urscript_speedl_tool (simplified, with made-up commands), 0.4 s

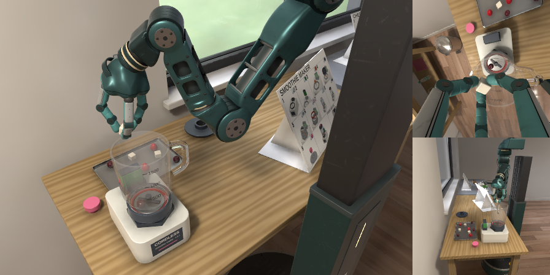R -189 401 586, -19 98 -6, 97 18 -15, 18, tips 0 -14 151, 17 10 152, -16 9 152. Base. Camera 742, -1 59 81, 100 2 0

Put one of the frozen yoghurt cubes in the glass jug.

speedl(in_tool([-0.023, 0.065, 0.092, 0.10, -0.09, -0.04]), a=5)
rq_move(248)
set_thumb([0.000, -0.005, 0.000])
set_index([0.031, 0.009, 0.016])
set_middle([-0.031, 0.006, 0.014])
set_base([0.000, 0.000, 0.000])
